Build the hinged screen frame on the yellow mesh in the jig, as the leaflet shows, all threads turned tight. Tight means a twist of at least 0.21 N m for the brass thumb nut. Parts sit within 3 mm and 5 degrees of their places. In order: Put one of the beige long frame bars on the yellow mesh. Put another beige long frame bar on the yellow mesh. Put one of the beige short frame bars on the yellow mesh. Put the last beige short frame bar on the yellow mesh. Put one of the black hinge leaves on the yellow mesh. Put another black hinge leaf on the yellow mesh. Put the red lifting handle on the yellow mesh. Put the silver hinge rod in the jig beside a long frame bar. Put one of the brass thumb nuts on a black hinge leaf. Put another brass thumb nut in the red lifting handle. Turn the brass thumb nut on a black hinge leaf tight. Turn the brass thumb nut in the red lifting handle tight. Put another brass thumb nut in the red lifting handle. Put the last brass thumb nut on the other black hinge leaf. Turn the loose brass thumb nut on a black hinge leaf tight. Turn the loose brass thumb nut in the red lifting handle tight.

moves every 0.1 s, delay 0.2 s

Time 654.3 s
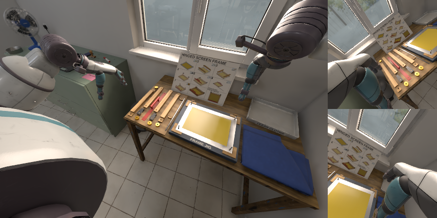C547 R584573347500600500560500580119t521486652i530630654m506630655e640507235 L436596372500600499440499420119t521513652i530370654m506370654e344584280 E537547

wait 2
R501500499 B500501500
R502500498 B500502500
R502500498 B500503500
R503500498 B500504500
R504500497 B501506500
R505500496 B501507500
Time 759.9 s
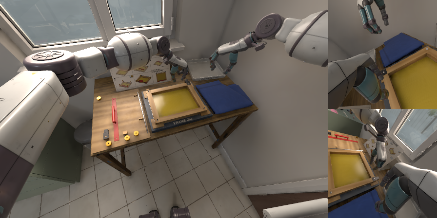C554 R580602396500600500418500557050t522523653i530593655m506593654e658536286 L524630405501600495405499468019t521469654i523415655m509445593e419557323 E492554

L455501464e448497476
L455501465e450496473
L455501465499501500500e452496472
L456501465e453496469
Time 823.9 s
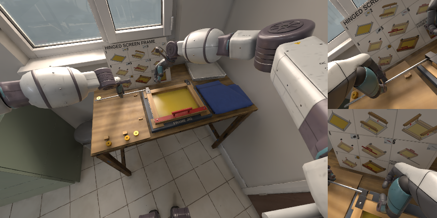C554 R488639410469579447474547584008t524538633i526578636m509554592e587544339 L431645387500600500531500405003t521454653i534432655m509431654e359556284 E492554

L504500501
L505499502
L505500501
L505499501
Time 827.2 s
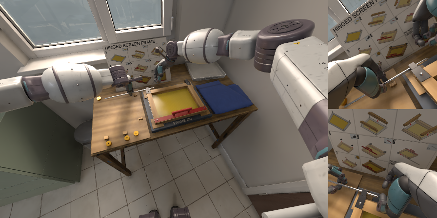C554 R488639410469579447474547584008t524538633i526578636m509554592e587544339 L446645392500600500531500405003t521454653i534431655m509431654e368559294 E492554

L506499502
L506500502
L506500501
L506500501
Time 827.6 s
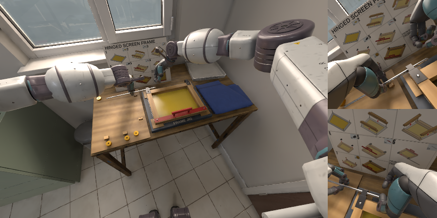C554 R488639410469579447474547584008t524538633i526578636m509554592e587544339 L448645393500600500531500405003t521454653i534431655m509431654e370559295 E492554

L505499502
L505500502
L505500502e504497505
L506500501
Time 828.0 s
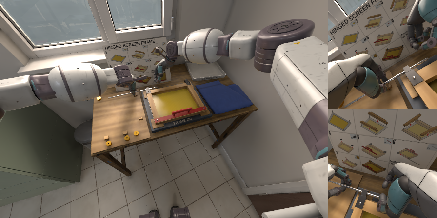C554 R488639410469579447474547584008t524538633i526578636m509554592e587544339 L450645393500600500531500405003t521454653i534431655m509431654e371560296 E492554

L506499502
R500500500 L506499502
L505499502
L505500501
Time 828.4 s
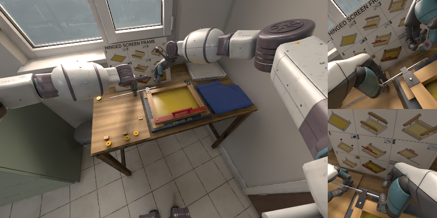C554 R488639410469579447474547584008t524538633i526578636m509554592e587544339 L453645394500600500531500405003t521454653i534431655m509431654e372559298 E492554

L506500502
L506500502
L506499502
L506500501
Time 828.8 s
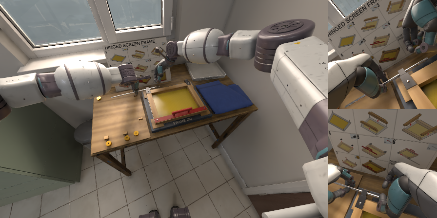C554 R488639410469579447474547584008t524538633i526578636m509554592e587544339 L455645395500600500531500405003t521454653i534431655m509431654e375560300 E492554

L506500501
L505500501
L505500502
L506500502
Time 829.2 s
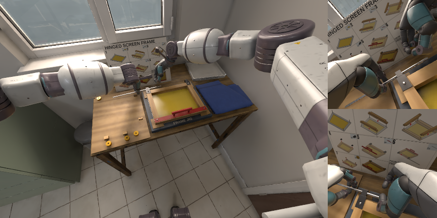C554 R488639410469579447474547584008t524538633i526578636m509554592e587544339 L458645395500600500531500405003t521454653i534431655m509431654e376560301 E492554

L506500502
L506500502
L506500501
L506500501e504497504
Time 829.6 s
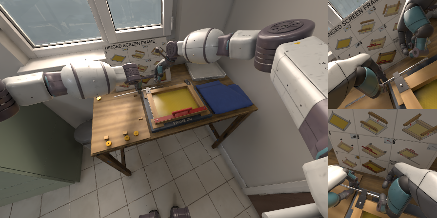C554 R488639410469579447474547584008t524538633i526578636m509554592e587544339 L460645396500600500531500405003t521454653i534431655m509431654e378561302 E492554

L505500502
L505500502
L506500502
L505500501i498508497
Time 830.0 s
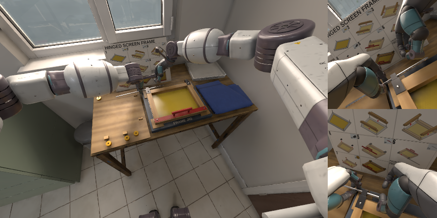C554 R488639410469579447474547584008t524538633i526578636m509554592e587544339 L462645397500600500531500405003t521454653i534431655m509431654e380560304 E492554

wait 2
L500500500
hold
R500504498
R500510494e500500500
